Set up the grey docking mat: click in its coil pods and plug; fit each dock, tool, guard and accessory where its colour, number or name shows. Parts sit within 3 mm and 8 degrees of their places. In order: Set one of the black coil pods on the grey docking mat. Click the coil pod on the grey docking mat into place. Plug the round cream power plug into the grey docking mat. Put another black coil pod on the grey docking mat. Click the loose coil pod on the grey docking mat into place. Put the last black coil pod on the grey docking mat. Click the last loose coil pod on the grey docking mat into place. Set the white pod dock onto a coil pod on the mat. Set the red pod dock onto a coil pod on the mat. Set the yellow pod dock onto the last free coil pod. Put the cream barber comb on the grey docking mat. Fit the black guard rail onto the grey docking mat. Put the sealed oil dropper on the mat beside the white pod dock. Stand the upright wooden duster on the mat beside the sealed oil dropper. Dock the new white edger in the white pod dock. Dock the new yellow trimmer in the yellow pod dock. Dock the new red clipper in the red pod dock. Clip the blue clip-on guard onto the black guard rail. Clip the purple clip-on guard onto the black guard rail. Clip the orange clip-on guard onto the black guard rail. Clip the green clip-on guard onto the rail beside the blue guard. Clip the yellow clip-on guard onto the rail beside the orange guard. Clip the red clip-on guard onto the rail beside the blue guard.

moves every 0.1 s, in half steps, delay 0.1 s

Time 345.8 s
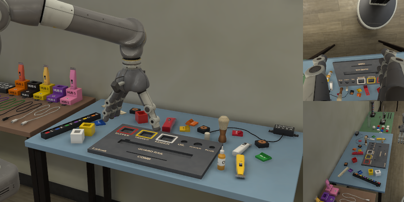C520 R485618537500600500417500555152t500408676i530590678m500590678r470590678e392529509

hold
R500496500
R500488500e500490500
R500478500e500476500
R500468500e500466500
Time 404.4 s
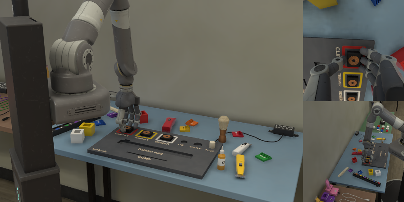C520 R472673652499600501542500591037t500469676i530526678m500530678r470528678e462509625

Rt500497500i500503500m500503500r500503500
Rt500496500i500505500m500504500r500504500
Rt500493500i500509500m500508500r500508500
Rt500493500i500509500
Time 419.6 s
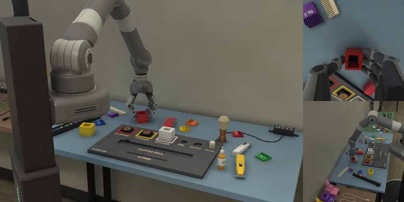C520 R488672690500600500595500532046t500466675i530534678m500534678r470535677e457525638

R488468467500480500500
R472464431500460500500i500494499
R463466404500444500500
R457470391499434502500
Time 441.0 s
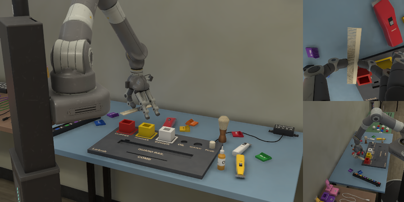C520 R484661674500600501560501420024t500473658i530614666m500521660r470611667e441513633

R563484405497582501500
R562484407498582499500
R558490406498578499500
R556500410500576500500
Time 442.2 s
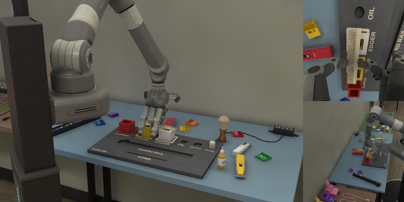C520 R507667638500600500458500409024t500473658i530614666m500521660r470611667e455514632

hold
Rt500501500m500498500
Rt500501500m500499500
Rt500498500m500502500
Rt500497500m500503500
Rt500495500m500505500
Rt500495500i500505496m500508500r500506496
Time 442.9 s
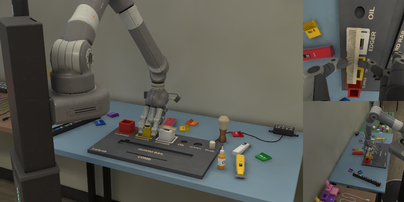C520 R507667638500600500458500409027t500472658i530614666m500522660r470611667e455515632

Ri500507494r500509494
Rt500498500i500508493r500510493
Ri500506495r500507494
Rr500505496
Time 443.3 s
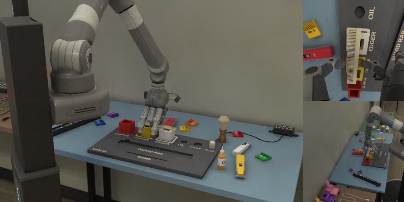C520 R507667638500600500458500409038t500468658i530620661m500530660r470619661e455515632

R500504500i500502498
R502514501
R502524501
R500528500
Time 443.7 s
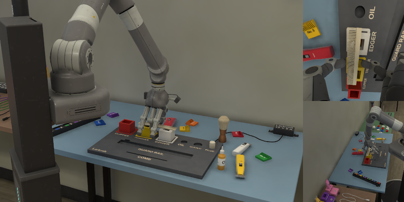C520 R507668639500600500458500409040t500467658i530624658m500530660r470625657e455516632

R495526492
R493518481
R491506480
R493492484
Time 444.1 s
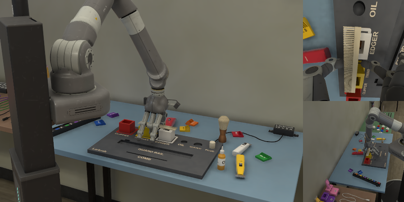C520 R507674637500600500458500409040t500467658i530624657m500530660r470624657e459518633

R495482490
R498476496
R498474496
R497476493
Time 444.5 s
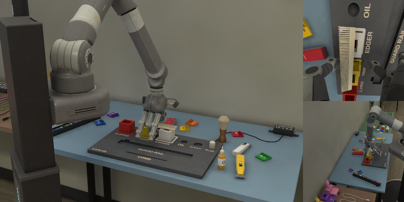C520 R506671634500600500458500409040t500467658i530624657m500530660r470624657e458515631

R497486493
R499494497
hold
hold
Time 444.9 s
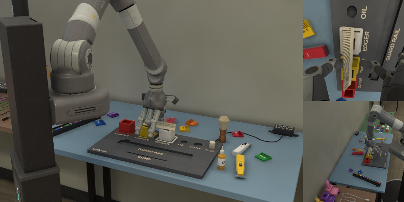C520 R505667633500600500458500409040t500467658i530624657m500530660r470624657e456512630

hold
hold
hold
R500498500t500505500m500496500
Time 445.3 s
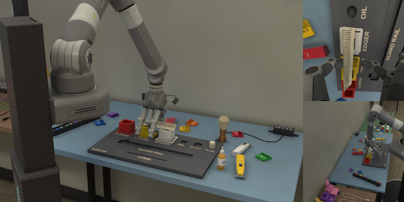C520 R505667633500600500458500409040t500467658i530624657m500530660r470624657e456512630

R502496501t500506500m500495500
R502494501
R500494500t500504500m500495500
R500494500m500495500
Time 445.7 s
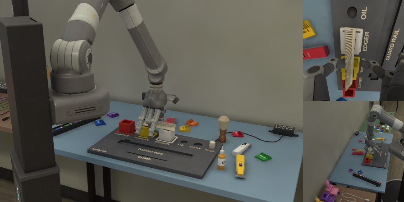C520 R505666634500600500458500409031t500472658i530624657m500526660r470624657e456512629

R499494502t500503500m500495500
R499494502t500503499m500495500
R500494500t500504499m500495500
Rt500504500m500495500
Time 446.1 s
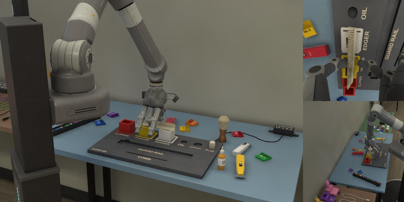C520 R505665634500600500458500409022t500475658i530624657m500520660r470624657e455511629

R501496498t500504500m500495500
Rt500504500m500495500
Rt500504500m500495500
Rt500504500m500495500
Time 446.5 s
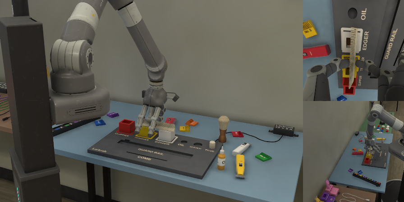C520 R505664634500600500458500409012t500479658i530624657m500514660r470624657e454511629

Rt500504500m500495500
Rt500505499m500495500
Rt500505499
Rt500501499m500499499
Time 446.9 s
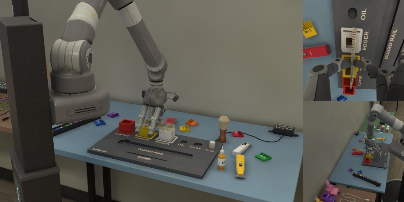C520 R505664634500600500458500409003t500483658i530624657m500509660r470624657e454511629

Rt500501499i500495504m500496497r500496503
Ri500493506r500493506
Rt500502499i500492506m500495498r500493506
Ri500492506r500492506
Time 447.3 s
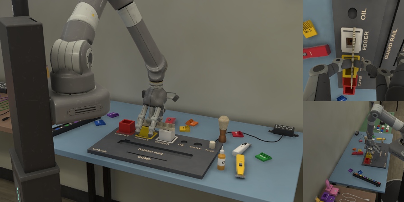C520 R505664634500600500458500409001t500484658i530621660m500508660r470621660e454511629

Ri500492505r500493505
R500498500i500494504r500494504
R500488500i500495504r500494504
R500476500r500494504
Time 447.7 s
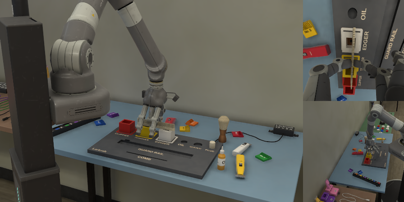C520 R505664634500600500458500409000t500484658i530611667m500508660r470612667e454511629

R500470500i500495503r500495503
R500472500
R500482500
hold
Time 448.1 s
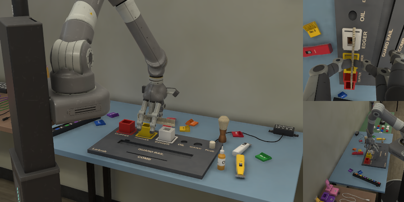C520 R505658634500600500458500409000t500484658i530606670m500508660r470606671e451507626

hold
hold
B496500500
B484500500
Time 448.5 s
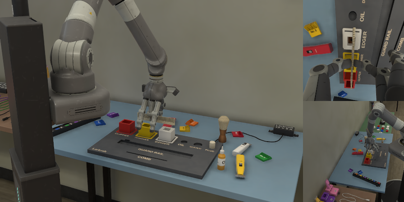C520 R505658634500600500458500409000t500484658i530605671m500508660r470606671e451506626

B472500500
B468500500
R498498499501500498500 B476500500
R503502502
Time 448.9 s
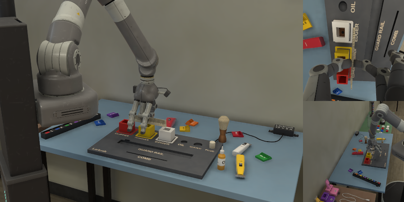C520 R494657628500600500458500409000t500484658i530605671m500508660r470606671e442507621

hold
hold
hold
hold
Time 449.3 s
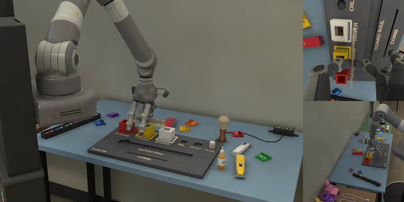C520 R494658628500600500458500409000t500484658i530605671m500508660r470606671e440506620

hold
hold
hold
R500494488m500495497
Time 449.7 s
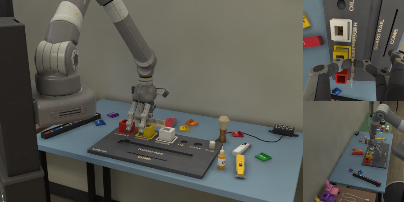C520 R494658628500600500458500409000t500484658i530605671m500508660r470606671e440506620

R501492472
R501506442501500503500
R502526412499500506500
R504540394499500506500
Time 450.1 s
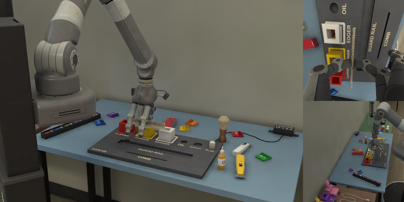C520 R494658619499600500458500409000t500484658i530605671m500508660r470606671e443504617

R504544390499500506500
R501544395
R501542407498502503500
R500534434498502503500
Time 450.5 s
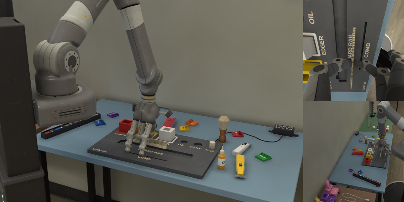C520 R495668595495600499458497409000t500484658i530605671m500508660r470606671e463506610

R499524464
R499512486
hold
hold
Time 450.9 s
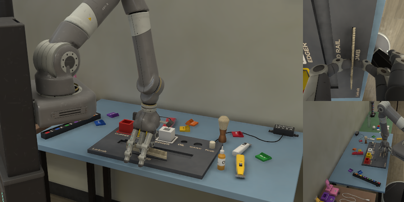C520 R495673588494600499458496409000t500484658i530605671m500508660r470606671e474510606

hold
hold
R500508500499498502500
R501514498498498503500
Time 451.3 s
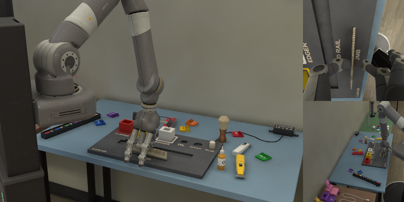C520 R495673588494600498458496409000t500484658i530605671m500508660r470606671e474510606

R503514499
R504510500
R503506499499500497500
R501506498498500496500
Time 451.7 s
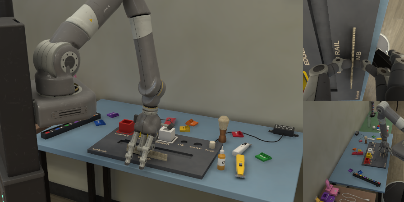C520 R496676588493600497459495409000t500484658i530605671m500508660r470606671e476513608

R500510500497500493500
R499512502497500493500
R498508499
hold
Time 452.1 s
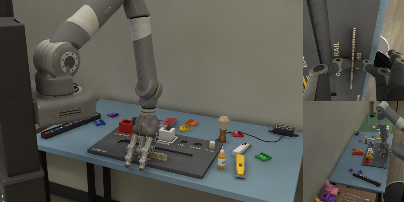C520 R496678588497600495458494409000t500484658i530605671m500508660r470606671e476514608

hold
hold
Rt500501500m500498498
Rt500500499m500499500
Rt500498500m500501500
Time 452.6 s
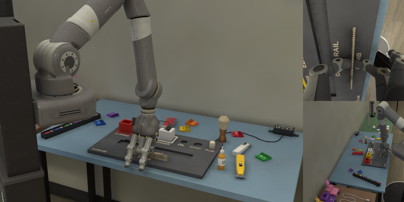C520 R495678588496600495458494409000t500484658i530605671m500508660r470606671e477514607

Rt500497500m500503500
Rt500496500m500504500
Rt500495500i500505497m500508500r500505497
Rt500498500i500511493r500512492
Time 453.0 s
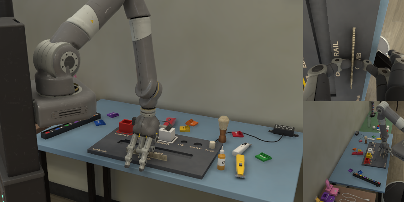C520 R495678588496600495458494409006t500482658i530605671m500510660r470606671e477514607

Rt500501500i500515490r500514490
Ri500513491r500512491
Ri500508494r500508494
R500490500i500504497r500505496
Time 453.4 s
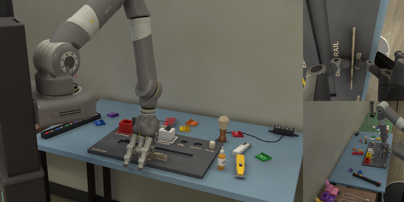C520 R495678588496600495458494409013t500480658i530620661m500517660r470619661e477514607

R500474500
R500464500i500501499
R498462499i500502498
R500470500
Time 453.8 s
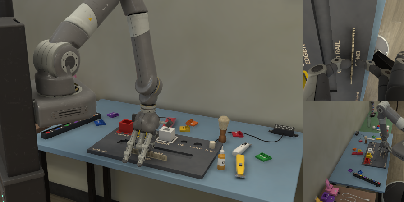C520 R495673588497600496458495409013t500481658i530623659m500517660r470624658e472510607

R500486500
hold
hold
Rt500500501
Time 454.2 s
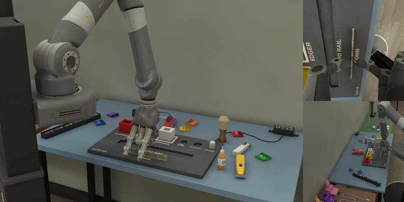C520 R495669588497600495458494409013t500481658i530623659m500517660r470624657e468507607

Rt500492508i500498501m500508507r500496503
Rt500471519i500488509m500531519r500485511
Rt500444520i500481513m500550519r500474516
Rt500439511i500477513m500557510r500473516
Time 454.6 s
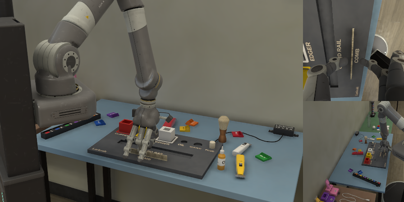C520 R495669588497600495458494409048t500465672i530612668m500537675r470615665e469507608

Rt500454500i500485507m500539501r500481510
Rt500474495i500494502m500521497
Ri500501498m500511497
Ri500504496
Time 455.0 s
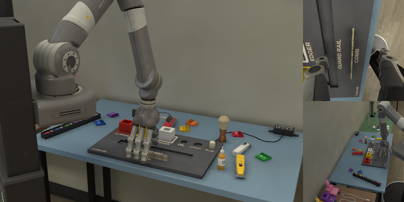C520 R495669588497600495458494409152t500410677i530587682m500585680r470592678e469507608

R499498502t500502499i500500496m500498499r500495500
R494490506500498500500t500511500i500491497m500489500r500487501
R488480512500496500500t500511500m500489500r500488500
R474480524500490500500t500510499i500491498m500490499r500489499
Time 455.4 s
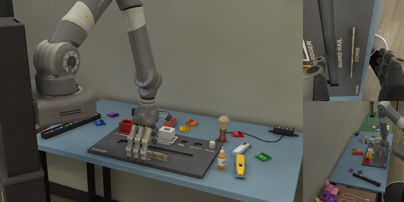C520 R495668589496600495459494409142t500416677i530581679m500581679r470582679e467507608

R459486536502484501500t500508499i500490499m500490499r500490499
R454492540502480501500t500507500i500489500m500489500r500489500
R454496540500480500500t500506500i500487500m500488500r500488500
R456500541501482498500t500507500i500487500m500488500r500488500
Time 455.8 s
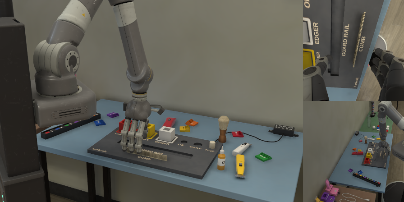C520 R486665596497600496471495404120t500425676i530569678m500568678r470568678e459502609

R454500544503482499500t500508499i500488500m500488500r500488500
R454500540502480501500t500508499i500488500m500488500r500488500
R454500540502480501500t500509499i500488500m500488500r500488500
R453500542502482501500t500510500i500488500m500488500r500488500
